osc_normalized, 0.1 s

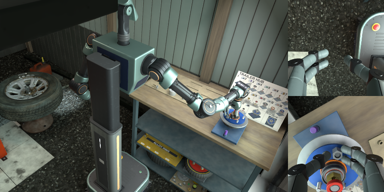R 459 -578 986, 3 8 -100, 40 91 8, 19, tips 0 -19 145, 12 18 147, -12 18 147. L 104 330 594, -2 12 -99, -8 -99 -12, 30, tips 0 24 145, 12 -23 147, -12 -23 147. Base. Camera -843 -799 2028, 64 46 -62, 61 -79 6

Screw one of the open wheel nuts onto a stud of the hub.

[0.000, 0.001, -0.003, 0.000, 0.000, 0.000, 0.83, 0.000, 0.009, 0.000, 0.000, -0.013, 0.000, 0.000, 0.006, -0.002, 0.000, 0.000, 0.000, 0.000, 0.000, 0.000, 0.53, 0.000, 0.000, 0.000, 0.000, 0.000, 0.000, 0.000, 0.000, 0.000, 0.000, 0.000, 0.000]
